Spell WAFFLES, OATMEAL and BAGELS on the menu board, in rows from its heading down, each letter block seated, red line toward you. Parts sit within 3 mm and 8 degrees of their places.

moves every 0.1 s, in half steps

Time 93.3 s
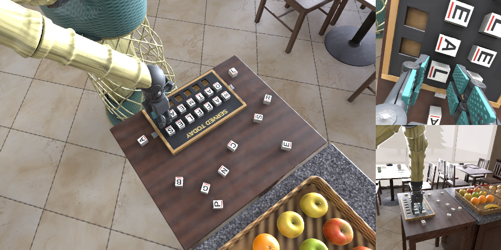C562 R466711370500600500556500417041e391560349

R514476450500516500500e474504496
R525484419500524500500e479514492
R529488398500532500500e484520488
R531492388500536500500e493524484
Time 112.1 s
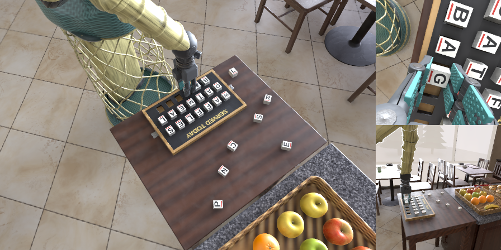C562 R490710403500600500556500417029e433553368

R502518501
R502516501
R500510500500500500511
hold
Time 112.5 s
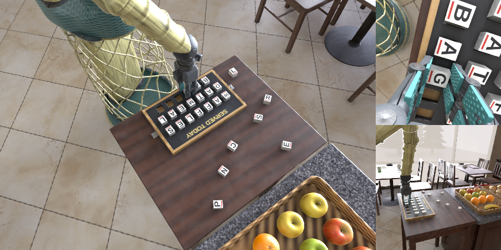C562 R490714403500600500556500417034e436554368

hold
hold
R500496500
R500478500e481492496
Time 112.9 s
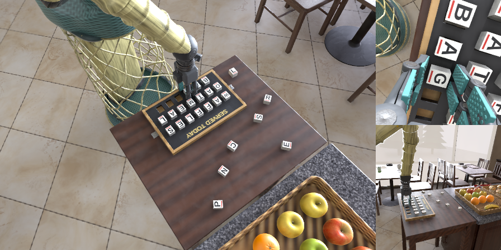C562 R490714403500600500556500417041e436554368

R503462499500502500500e468484495
R520466486500516500500e477490495
R542478474500532500500e495500497
R566486456500550500500e510508499
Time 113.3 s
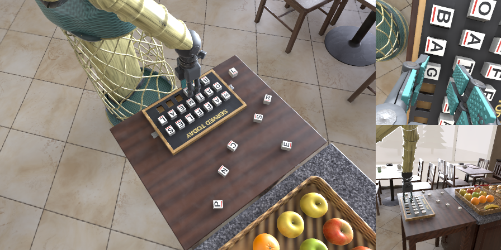C562 R493707401500600500549500413041e431552367

R583488445500562500500e521512504
R588488439500570500500e531514507
R595488436500574500500e538514511
R596490434498576499500e546518514
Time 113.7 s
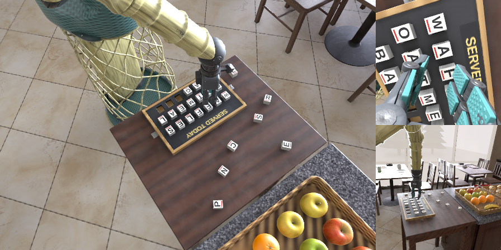C562 R511705389500600500504500400041e438556368

R596494434498576499500
R596494434498576499500
R596498434498574499500e558530521
R595500436498574499500e557536518
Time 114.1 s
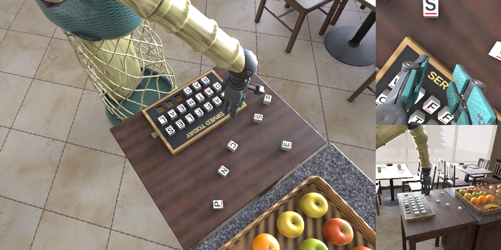C562 R534703372499600500443500418041e449561372

R595502436499574497500e562540521
R596504434499574497500e565544523
R596506434498576499500e567554524
R595508436498574499500e567562524
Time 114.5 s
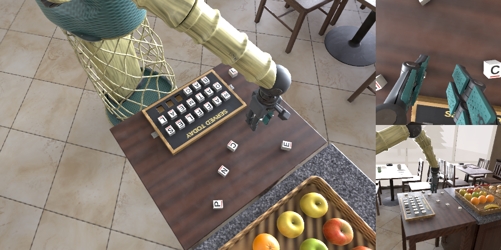C562 R553704360499600501411500455041e463572376

R593512435497572498500e569570525
R587516441497568498500e565576523
R576520448498560499500
R557526460498546499500
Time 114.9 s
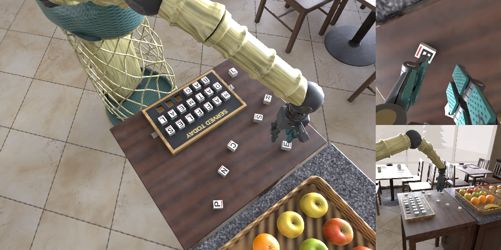C562 R574707345499600501401499512041e477589381

R537530473497530498500
R517520487497514498500
hold
hold
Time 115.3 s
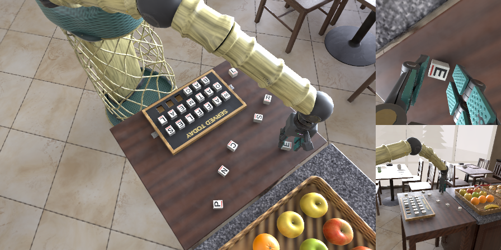C562 R579711342500600500403500526041e481597382

hold
hold
hold
R500514500
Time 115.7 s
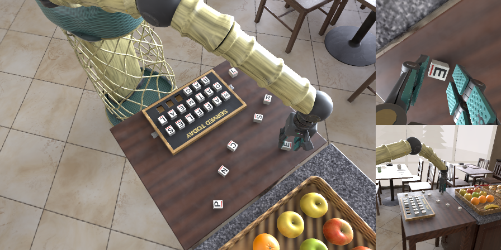C562 R579711342500600500403500525041e481597382

R501526498
R501528498
R500518500500502500482
R499508502
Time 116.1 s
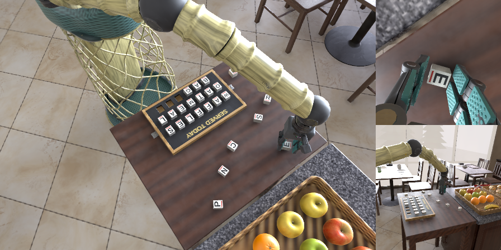C562 R579717341500600500403500526037e482601382

hold
hold
R500496500
R500478500500500500491
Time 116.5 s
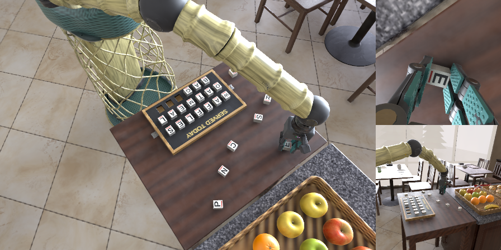C562 R579717341500600500403500526029e482601382

R496460502500496500500
R477446514500484500500
R453446528500468500500e457418486
R427454540500450500500e439406477
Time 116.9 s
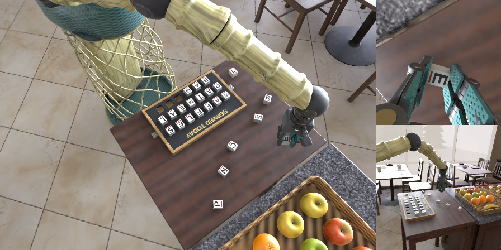C562 R574707344500600499401500514029e477588381

R411466551502436501500e430408476
R400478557501430503500e427418474
R396486561501426503500
R393490561502424504500
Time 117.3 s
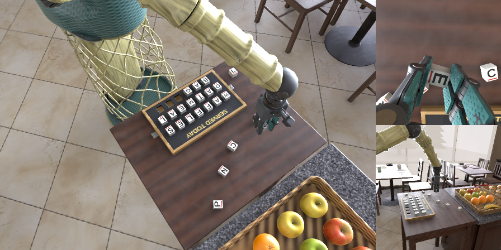C562 R557702354501600499404500471029e461569376

R394492560502424504500
R394496560501424503500e423456470
R396498561501424503500
R394502562502424501500
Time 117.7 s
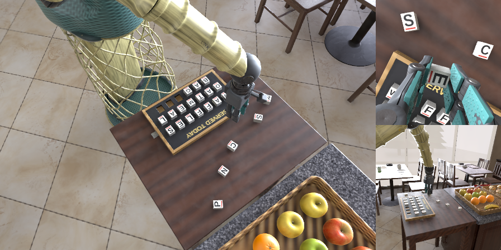C562 R531700368501600499441500419029e445558371

R394504562502424501500e429474474
R393506561501424503500e432482473
R394506560501424503500e436484478
R395510558501426503500e443486482
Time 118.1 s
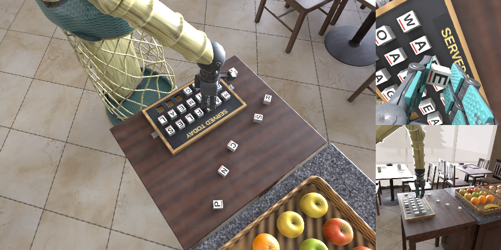C562 R508701382501600499494500400029e430552367

R397512559501426503500e449490483
R403514556501430503500e457492486
R414516549501440503500e468496490
R438520537501456503500e485500493
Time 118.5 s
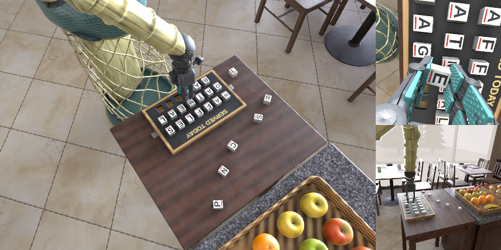C562 R487704393500600500544500410029e421550364

R459522525500470500500e500506496
R481528512500484500500
R493528503
R499518502
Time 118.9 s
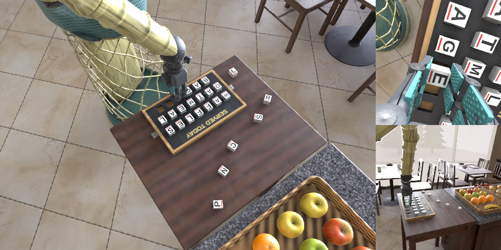C562 R481710396500600500556500417029e423552364

hold
hold
hold
R501510498
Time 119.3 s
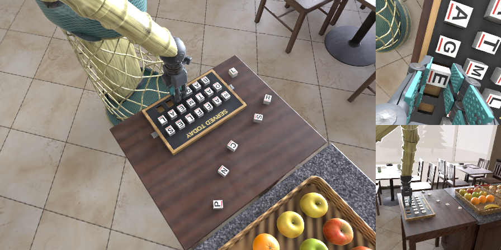C562 R481710397500600500556500417029e424552364

R501520498
R500518500
R502510501500502500511
hold
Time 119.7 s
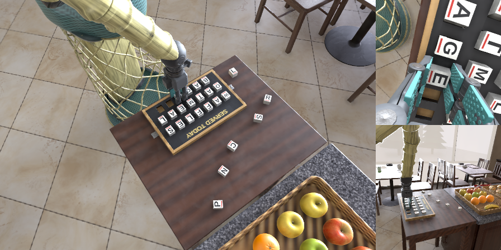C562 R481714396500600500556500417034e427554364

R500500500500500500500
R500500500
R500496500
R499480502
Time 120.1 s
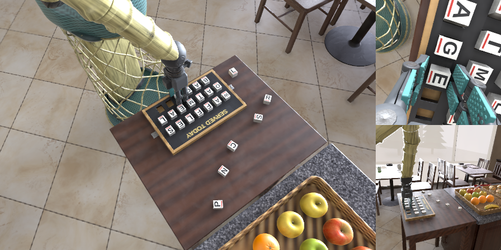C562 R481714396500600500556500417041e427554364

R502462504500498500494e469486497
R521462512500484500500e479494496
R540474522500470500500e505506499
R566484533499454502500e531518500
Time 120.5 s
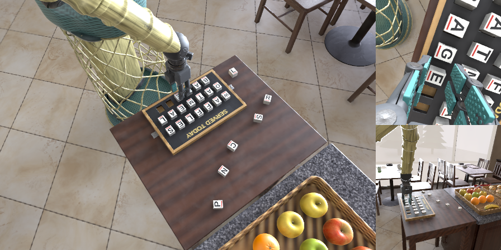C562 R485707399500600500565500424035e424552364

R584486544500440500500e545528499
R589490549500432500500e556536501
R593494551500430500500e562540502
R594498552500428500500e565544504
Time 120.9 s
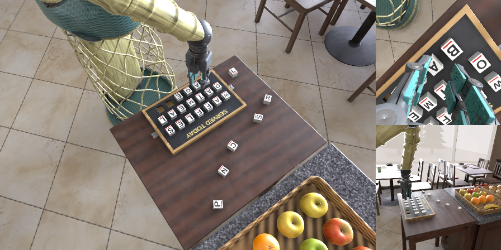C562 R504704409499600499593500463035e436559364

R596500551501428498500
R596504551501428498500
R596508551501430498500e567554513
R589512547501436498500e564556513
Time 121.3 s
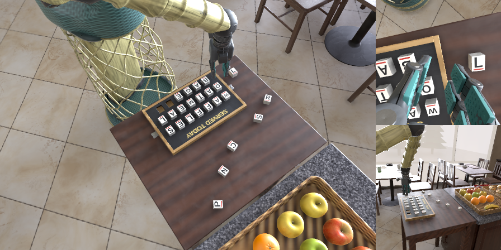C562 R525705420499600500599501516035e451570367

R578518540501442498500e559552515
R557524530501456498500e548544513
R536528522501472498500e536536510
R518520509499486497500e519522504
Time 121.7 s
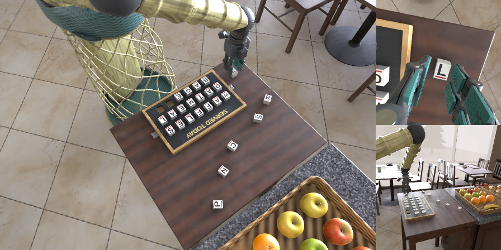C562 R538710427499600500588501548035e462579370

Re507506504
hold
R499498502500500500500
hold
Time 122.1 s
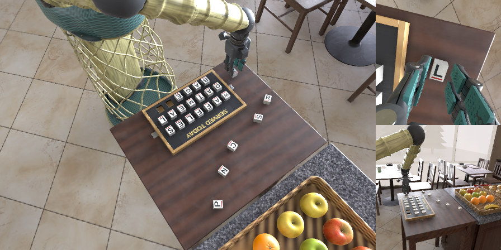C562 R539711427500600500586500550035e462580370

hold
R501514498
R500526500
R500526500
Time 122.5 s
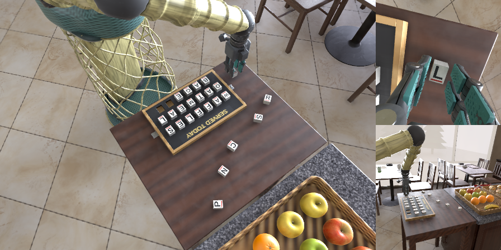C562 R539714427500600500586500550035e464582371

R500518500500500500482
hold
R499502502
hold
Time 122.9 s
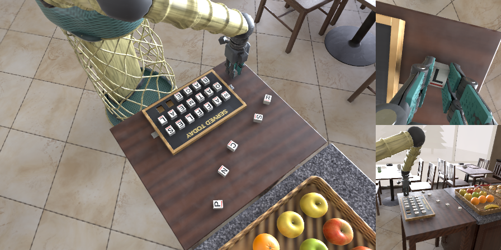C562 R539716427500600500586500550024e465583371

R500496500
R500480500500500500491
R496460500500504500500e481480493
R482450491500524500500e468466490
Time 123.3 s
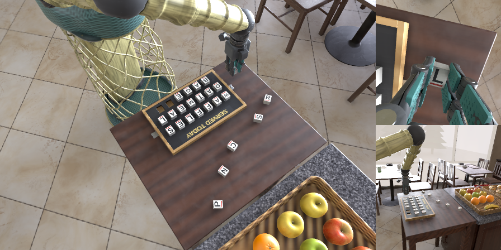C562 R538711427500600500588500547023e463580370

R466450479500546500500e457450493
R446460470500570500500e449440495
R431472463500590500500e444434499
R424482459500600500500e446434505
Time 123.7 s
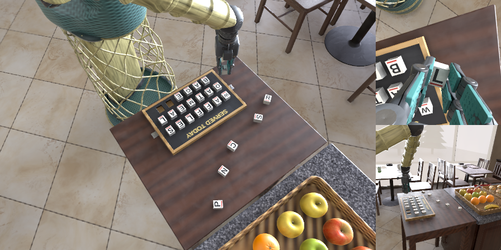C562 R525703420501600500600499492023e452568369

R421488457502606501500e449434511
R419494456501608503500e452434518
R419496456501608503500e457436525
R419498456499606502500e462438531
